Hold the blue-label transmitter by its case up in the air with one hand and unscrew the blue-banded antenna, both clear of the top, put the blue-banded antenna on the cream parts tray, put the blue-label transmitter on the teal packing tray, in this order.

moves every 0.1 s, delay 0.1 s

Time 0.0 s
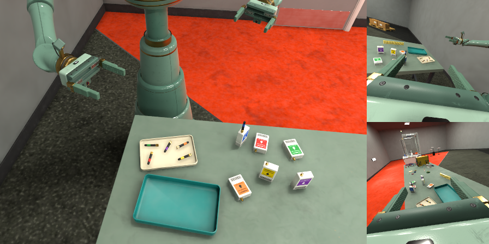C549 R457626394590507458458493410110e389595482 L568631483448507415415494552110e565596587

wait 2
R500499500 L500499500
hold
Re497503501 Le501504503
hold
Re496506501 Le502506505
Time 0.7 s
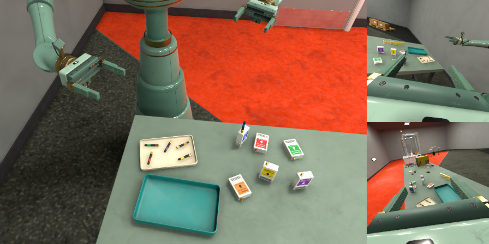C549 R457626394590507458458493409110e388595482 L568631483448507415415494552110e565596587

Re496506501 Le502506505
Re495508502 Le502508505
Re494507501 Le503507505
Re494508501 Le503509505
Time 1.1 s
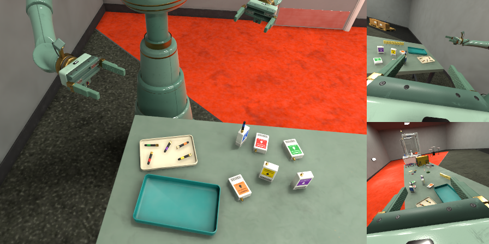C549 R457626394590507458458493409110e386598482 L568631483448507415415494552110e566599589

R500499500e494509501 L501499500e503509506
Re493509501 Le503510506
Re493510501 Le504511506
Re493510500 Le504511507
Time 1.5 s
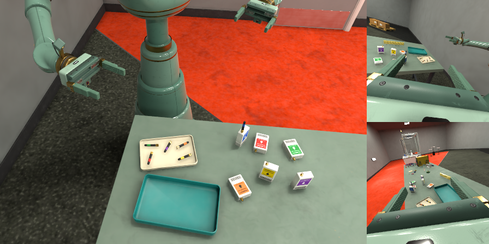C549 R457626394590507458458493409110e384602483 L568631483448507415415494552110e567603591

R500499500e492510500 Le505511507
Re492511500 Le505512507
Re492512500 Le505513507
Re492511499 Le505513506
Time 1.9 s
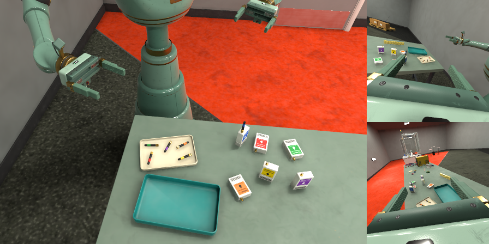C549 R457626394590507458458493409110e380606483 L568631483448507415415494552110e569608594

Re492511499 L501499500e506513506
Re492511499 Le506513506
R500499500e492511498 Le506512506
Re492510498 Le506512505
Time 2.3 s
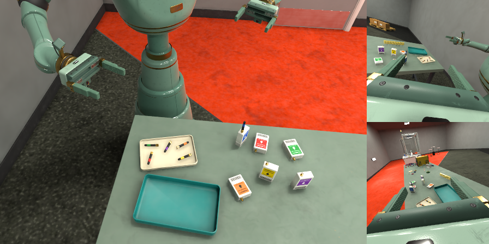C549 R457626394590507458458493409110e377611482 L568631483448507415415494552110e572613596

Re493510498 Le507512505
Re493510498 Le507512505
R500499500e493510498 Le507512505
Re493510498 Le507512504
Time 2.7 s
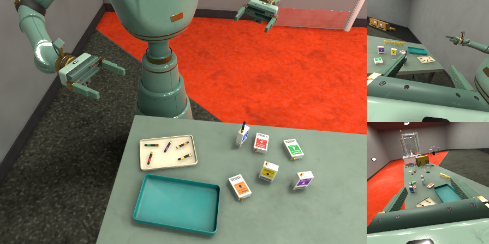C549 R457626394590507458458493409110e373615481 L568631483448507415415494552110e575618598

R500499500499500500500e494510497 L501499500e507511504
Re494510497 Le507511504
Re494509497 L500500500499499499500e507511504
Re494509497 L500500500e507511503
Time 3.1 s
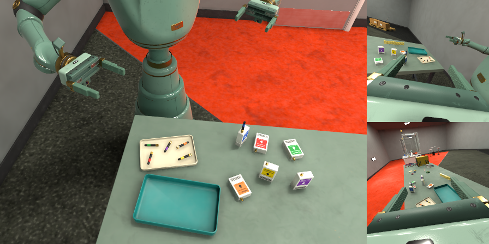C549 R457626394590507458458493409110e370619480 L568631483448507415415494552110e578623600

R500499500e495510497 L500499501500500500500e507511502
R500499500500500499500e496510498 Le508511502
Re496510498 Le508510501
Re496509498 Le508510501
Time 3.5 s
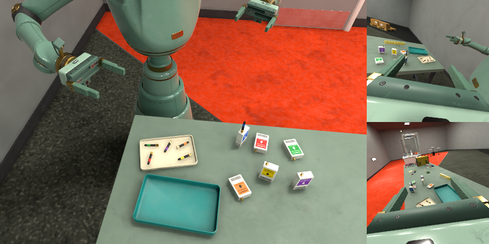C549 R457626394590507458458493410110e368622478 L568631483448507415415494552110e582627601

Re497509498 L501500500e508510501
Re497510498 Le507510501
Re498510498 Le507510501
Re498510498 Le507510501
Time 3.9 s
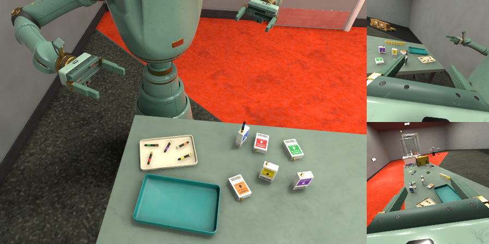C549 R457626394590507458458493409110e367626477 L568631483448507415415494552110e585631601

R500500501e499510498 Le507510500
Re499511499 Le507509500
Re500511498 Le507509500
Re500511498 Le506510500
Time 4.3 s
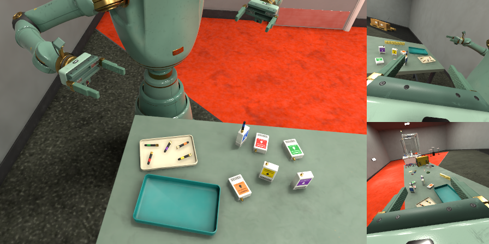C549 R457626394590507458458493410110e366630476 L568631483448507415415494552110e588634602

Re500510498 Le505510499
Re501509498 L500500500499500500500e504509499
Re501509499 Le503508499
Re501508499 Le503508499
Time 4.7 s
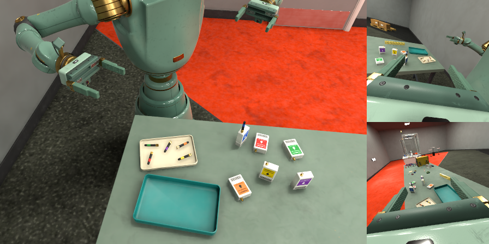C549 R457626394590507458458493409110e366634476 L568631483448507415415494552110e591638601

Re501507499 Le503507499
R501500500e501506499 Le502507499
Re501505499 L500500500e502506499
Le501506500
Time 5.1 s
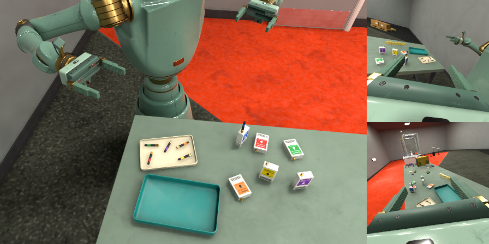C549 R457626394590507458458493409110e366636475 L568631483448507415415494552110e592641601

R500501500
Re501503500 Le501502500
hold
hold
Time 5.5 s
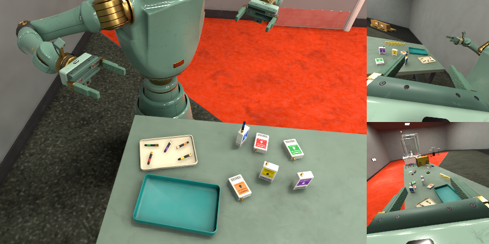C549 R457626394590507458458493409110e366638475 L568631483448507415415494552110e593642601

hold
hold
R511505501500500500467e501504494 L506501494500500496460
R523510501499500500500e503511487 L511502486499500492460
R530513501497498497500e506516482 L514503480499500489460
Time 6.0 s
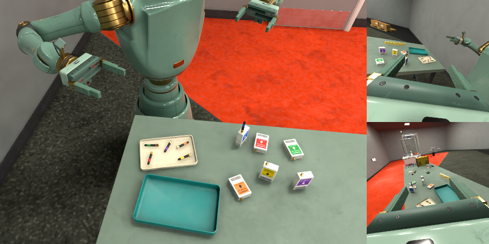C549 R458627394590507458458493410089e366638474 L569631482448508415415496552098e594641600

R531512502496496495500e508520480 L516504478499500488460e519482481
R534513504494495492500 L516504477499500486467e516497476
R541515506492494490500 L516503475499500484500e514510471
R546517507492493490500 L514503474499501483500
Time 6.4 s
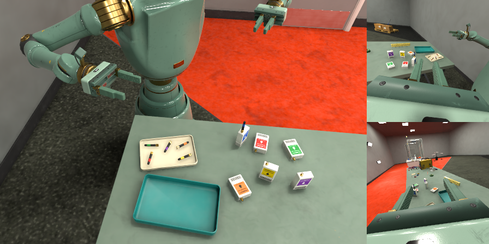C549 R472632395592497462462490408077e370648466 L575632473450515415415512552026e602635592

R549519508495494491500 L512503474499501483500
R550520509499496494500 L509503476500501483500
R550520510502498498500 L506502478500501483500
R549520510505500501500 L503501479500502483500
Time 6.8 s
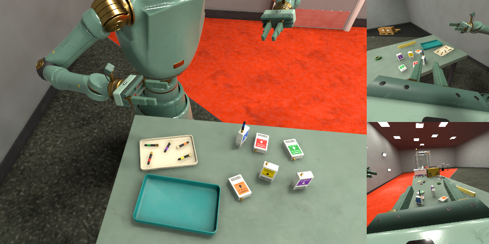C549 R493640398594483470467488406077e382663454 L581634462453526415422533553026e607640578

R546522509507502503500e515470440 L500500481500503484500
R542524507508505506500e525482448 L499500482500503485500
R541526506510507509500e536499459 L496500484500503485500
R543528506511508511500e544512468 L493499485500503484500
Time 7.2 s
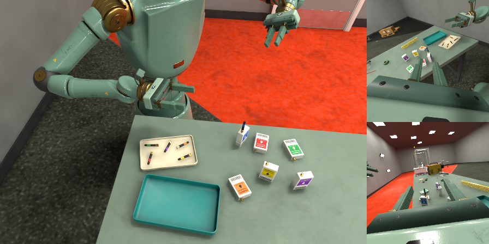C549 R513649402593488465465495407077e390656432 L581634454457536417434550556026e610641567

R542529506512509512500e551522477 L491498485500504484500
R542530507512510514500e557528485 L488498485500505484500
R541531507511510514500 L485498486501505484500
R538530506509510514500 L482497487501505484500
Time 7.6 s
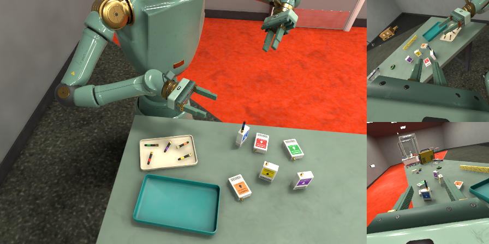C549 R530660404588509453452503412077e411665422 L577634447462546420451564560026e612638556

R532528505506510513500 L479497489501506484500
R525524504504509510500 L478496490501506485500
R518517503502506506500 L480496493501505487500
R511510502501504503500 L483497495501504490500
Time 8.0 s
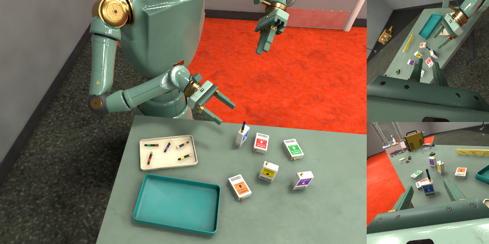C549 R544672406577528443440501420077e433676425 L569633442467555423472572564026e613633544

R505505501
L497499499
hold
hold
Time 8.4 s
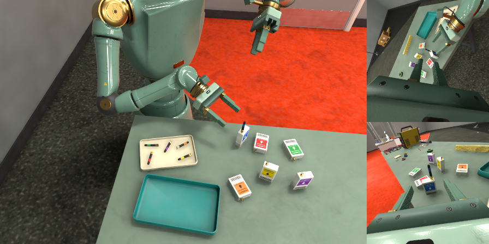C549 R548675406574531440437500422077e438678427 L565633441469559425481573565026e613630540

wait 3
R499499500
hold
hold
R500500500 L499500501499502497500
R504507497 L499500501493514482500
R509516494500499500500 L500499500486526467500
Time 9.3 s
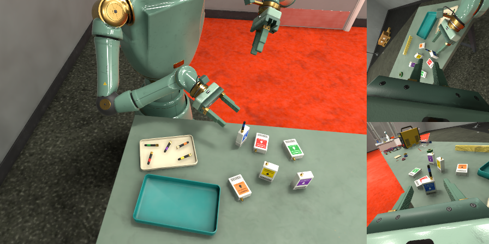C549 R547675406574531440437500422077e438678427 L565633441469559425483574565026e613630540

R515523489 L500499500484532460500
R519526485500499500500 L499499501483533458500
R520522485 L500499501483533457500
R517514487 L500500501483533457500
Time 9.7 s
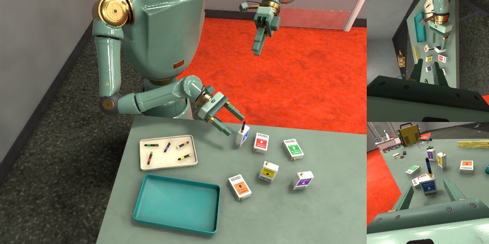C549 R553684402575531441438500421077e441678426 L565632441469559425549577540026e613626541

R512508491 L500500500483533457500
R508504494 L499500500484532460500
R504501497 L499499501491520475500
L500499501497507491500
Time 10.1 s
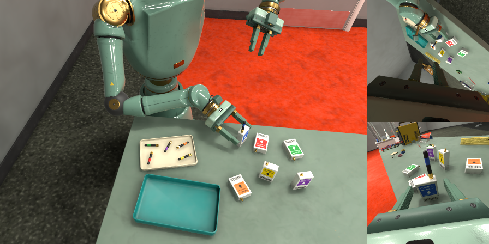C549 R559688397575530441438500421077e446677426 L565633441469558425593536490026e614622543

hold
hold
R499500500
R499500500500500500460
R499500500500500500460
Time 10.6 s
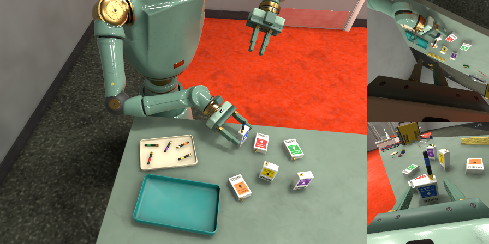C549 R560688397575531441438500421077e446677426 L565633441469559425595528483026e614621543

R500499501500500500460
R500499501500500500460
R500498500500500500490 L499500500
R498489500500500501490 L497502496499502498500
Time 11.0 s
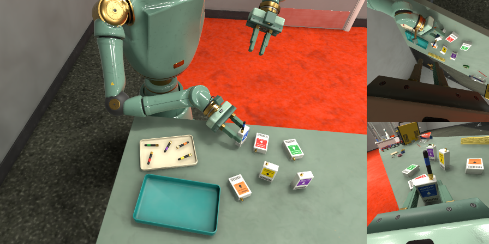C549 R559688397575531441438500421044e446677426 L565633441469559425594528483026e614621543

R497479499498499501490 L494504492498503496500
R495475498494496504500 L491507488497505494500
R493477497490493508500 L488508485497506492500
R491481497488492510500 L488509483497506492500
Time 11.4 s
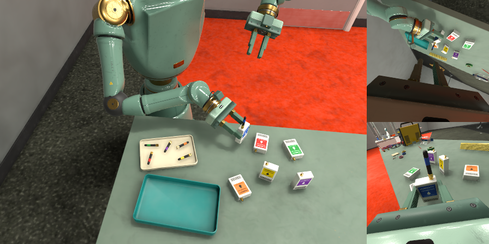C549 R558682396575531442440495420044e445674422 L563634437469559425595523478026e614621539

R489483496487491510500 L488509482497506492500
R488486496487491510500 L488510483496506492500
R487488495488492510500 L488509483496506492500
R486490494488492510500 L488509484497506492500
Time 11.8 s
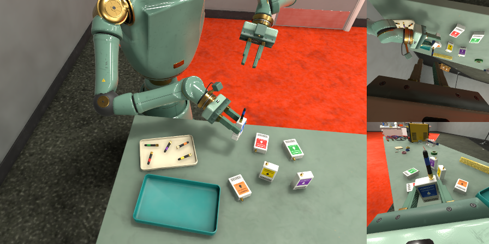C549 R554675395578531446453472416044e440665415 L558639430469559425594510469026e612622531

R485492494487492509500 L488509483497506492500e495490483
R484494494487491509500 L488510483496506492500e495483484
R484495494487491510500 L488509483496506491500e494481484
R484497494488492510500 L488508484497506492500e493482484
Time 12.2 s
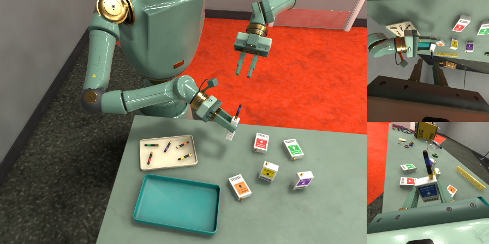C549 R548672392580533449469450419044e432657409 L553643422469559425592497460026e609619523

R484497494488492510500 L488509484497507492500e491483482
R485498494487492510500 L488510483497507492500e490484482
R487499495488492510500 L488509483496506492500e488484481
R489500496489493509500 L488508484496506492500e487485481
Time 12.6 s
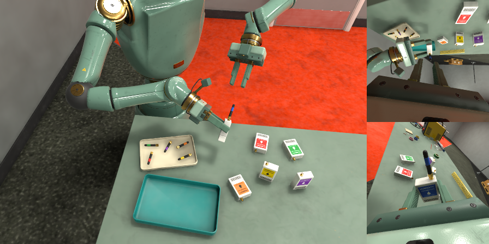C549 R541671389581535453487433427044e425648406 L548647415469559426586484452026e605612515

R491500497491494507500 L489508485497506492500e487487482
R494499498494495505500 L492507489498504494500e490489487
R496499499496497503500 L495504493499502497500
L498501497499501498500
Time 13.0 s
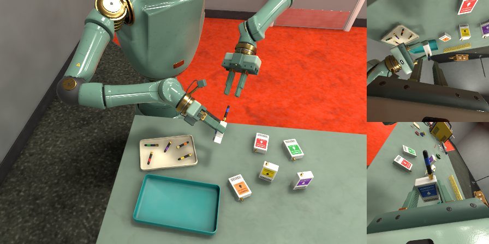C549 R537671388581538456501423436044e421643406 L544651408469559425580473446026e600606508

hold
hold
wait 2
R500500501 L499499501
hold
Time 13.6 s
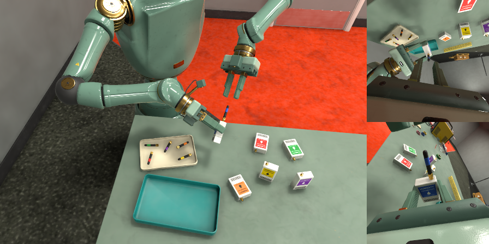C549 R537671387581538456503422437044e420643405 L544651407470559425579471446026e599606507

R500499501
R500499501 L500499501
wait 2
L498503493
L495508485500501501500e489498486
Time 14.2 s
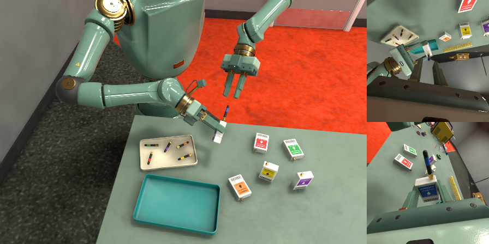C549 R537671388581538456502422437044e420643405 L543651408470559425579472446026e599606507

L492513478e484499480
L491515476e481500478
L491515480e483502481
L493510485
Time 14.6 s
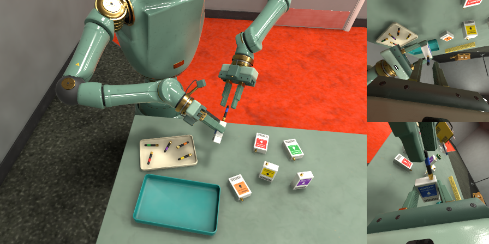C549 R537671388581538456502422437044e420643405 L541656399468559426579472445026e593606500

L496507491
L498504496e493496494
L499501499e495494496
Le498496499
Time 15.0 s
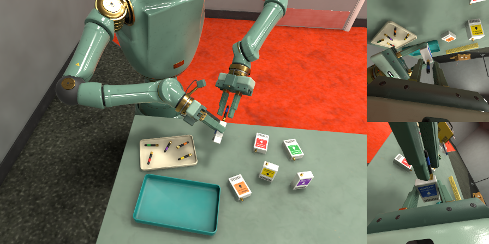C549 R537671388581538456503422437044e420643405 L539660394468559425579472445026e589606495

L500500500501500500500
L500499500
hold
hold
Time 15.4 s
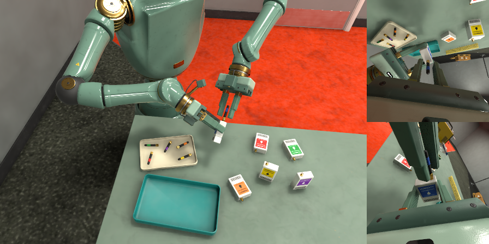C549 R537671388581538456502422437044e420643405 L539660394469559426579473445026e588605495

hold
L500499501500500500474
L500498500501497502500e499497500
L500498500507486517500e498496499
L500499500513474533500
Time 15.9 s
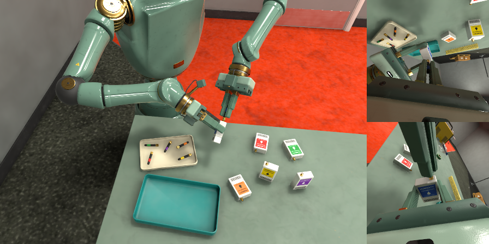C549 R537671388581538456503422437044e420643405 L539660394469559426580474446007e588604495

L500499501516468541500
L501499501517466542500e508523503
L500499500517466542500
L500499500517466543500
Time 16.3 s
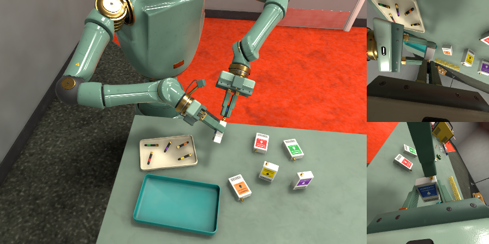C549 R537671388581538456503422437044e420643405 L539660394469559426594530485007e590610496

L500499500517467542500
L501499500517466542500
L500499500516466542500
R499500500499500501500 L500499500516466542500
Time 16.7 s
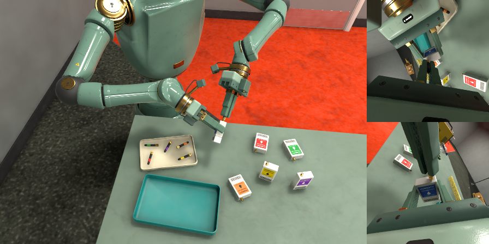C549 R537671388581538456502422437044e420643405 L539660394469560426554575538007e592620497

L501498500516467542500
R500500501 L501498500517466543500
L501499500517466541500
L500498500517466542500
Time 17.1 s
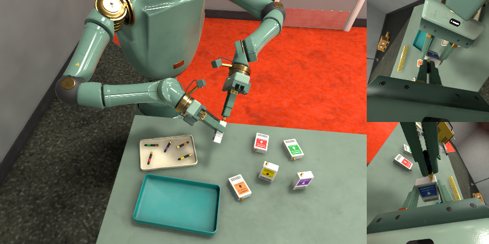C549 R537671388581538456503422438044e420643405 L539660394469559426478572566007e591631498

L500498500516466541500
L501498500517466541500
L501499500517467541500
L501499500517466542500
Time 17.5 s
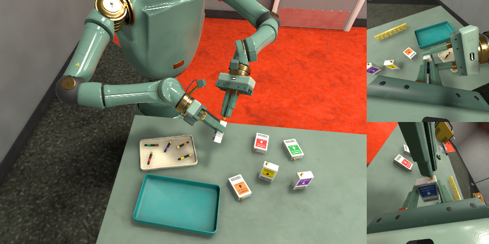C549 R537671388581538456502422437044e421643405 L539660394469559426417521551007e588641498

L501499500517465542500
L501498500517466541500
L501498500517467541500
L501498500517466541500
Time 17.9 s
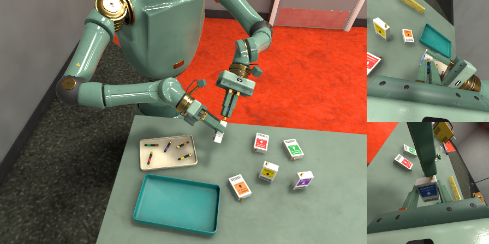C549 R537671388581538456503422437044e421643405 L539660394469559426410456503007e583650498

L501499500517466541500e491509499
L501498500517466541500e498501500
L501498500517466541500e501497500
L501498500517466542500e500499500
